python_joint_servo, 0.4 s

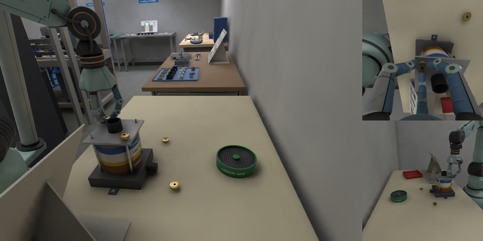R joints -24 -18 125 -5 64 57, 252 105 167, -1 0 -100, 85 -53 0, 19, tips 0 -18 145, 14 9 145, -16 8 145. Torso joints 168. Base. Camera 500 -430 431, -4 88 -47, 100 2 -5
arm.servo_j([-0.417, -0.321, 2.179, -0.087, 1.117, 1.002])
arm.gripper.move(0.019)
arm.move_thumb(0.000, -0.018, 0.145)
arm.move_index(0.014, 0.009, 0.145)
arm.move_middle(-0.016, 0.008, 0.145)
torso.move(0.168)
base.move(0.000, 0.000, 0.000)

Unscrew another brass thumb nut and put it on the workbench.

arm.servo_j([-0.416, -0.322, 2.176, -0.088, 1.122, 0.065])
arm.gripper.move(0.004)
arm.move_thumb(0.000, 0.002, 0.135)
arm.move_index(-0.009, -0.006, 0.129)
arm.move_middle(0.010, -0.005, 0.129)
